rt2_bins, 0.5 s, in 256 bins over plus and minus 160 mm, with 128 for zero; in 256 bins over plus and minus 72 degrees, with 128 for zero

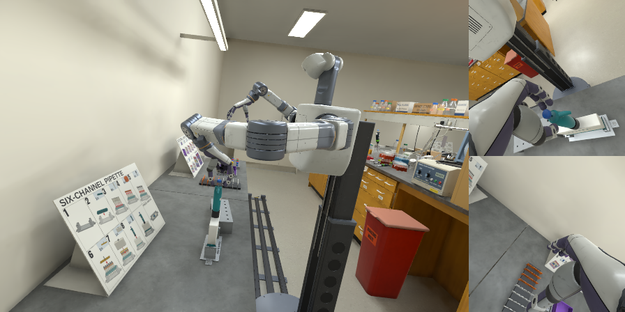R 376 -409 462, 0 0 -100, 100 0 0, 96, tips 15 -12 123, 21 106 124, 4 106 125, -13 107 122, -28 104 102. L 444 187 272, 0 -1 -100, 98 22 0, 33, tips 15 -23 124, 24 -71 125, 6 -70 125, -10 -41 66, -22 -39 60. Base. Camera 434 1026 565, -4 -98 -22, -99 2 12

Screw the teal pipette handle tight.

0 128 128 128 128 128 128 0 128 128 128 128 128 128 128 128 128 128 128 128 128 128 128 129 128 100 129 129 105 197 128 126 128 128 132 127 128 134 128 128 128 128 128 128 128 128 128 128
